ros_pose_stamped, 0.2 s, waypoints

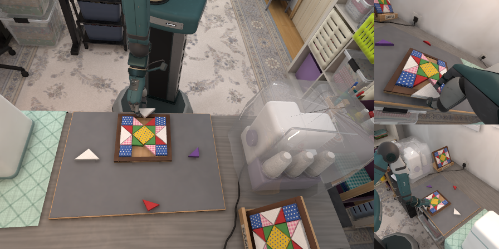R 444 86 55, 2 19 -98, 100 -9 0, 14, tips 15 26 124, 15 66 126, 7 43 68. Base. Camera 937 280 782, -56 -1 -83, -23 96 14
pose: {position: {x: 0.4443, y: 0.0857, z: 0.0553}, orientation: {x: -0.736, y: -0.670, z: -0.071, w: 0.065}}
gripper: {position: 0.0144}
thumb: {thumb_x: 0.0153, thumb_y: 0.0255, thumb_z: 0.1240}
index: {index_x: 0.0155, index_y: 0.0663, index_z: 0.1256}
middle: {middle_x: 0.0068, middle_y: 0.0435, middle_z: 0.0683}
base: {forward: 0.0000, left: 0.0000, turn_left: 0.000}

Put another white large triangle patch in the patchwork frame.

pose: {position: {x: 0.4449, y: 0.0849, z: 0.0482}, orientation: {x: -0.736, y: -0.670, z: -0.070, w: 0.064}}
gripper: {position: 0.0000}
thumb: {thumb_x: 0.0154, thumb_y: 0.0292, thumb_z: 0.1232}
index: {index_x: 0.0155, index_y: 0.0630, index_z: 0.1245}
middle: {middle_x: 0.0067, middle_y: 0.0435, middle_z: 0.0686}
base: {forward: 0.0002, left: 0.0000, turn_left: 0.000}
